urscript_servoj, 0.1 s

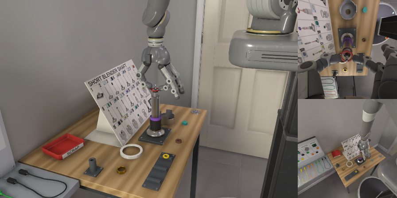R joints -39 37 -37 134 -115 -29 -33, 436 29 1000, 1 0 -100, -99 11 -1, 28, tips 0 -28 158, 30 100 173, 0 23 160, -30 101 173. Torso joints 948. Base. Camera 139 885 1326, 33 -87 -38, -94 -35 -1
servoj([-0.6747, 0.6521, -0.6448, 2.3347, -2.0084, -0.5142, -0.5789])
rq_move(208)
set_thumb([0.000, -0.028, 0.158])
set_index([0.030, 0.100, 0.173])
set_middle([0.000, 0.023, 0.160])
set_ring([-0.030, 0.101, 0.173])
set_torso([0.948])
set_base([0.000, 0.000, 0.0000])

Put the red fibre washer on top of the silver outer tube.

servoj([-0.6337, 0.6693, -0.5980, 2.3353, -1.9612, -0.4750, -0.6450])
rq_move(233)
set_thumb([0.000, -0.024, 0.156])
set_middle([0.000, 0.018, 0.158])
set_base([0.000, 0.000, -0.0003])
